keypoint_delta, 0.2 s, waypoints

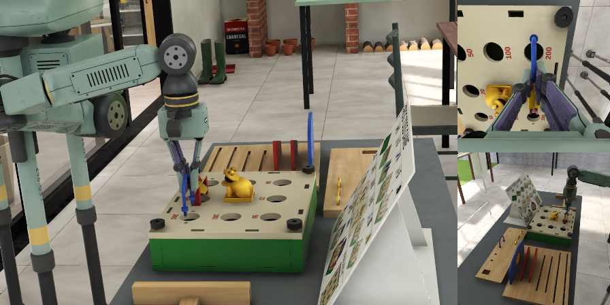R -110 468 1372, 0 100 1, -98 0 18, 5. Base. Camera 611, -2 29 96, 100 7 0

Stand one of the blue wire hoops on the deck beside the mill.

R500504500496500501504500499 B500500500
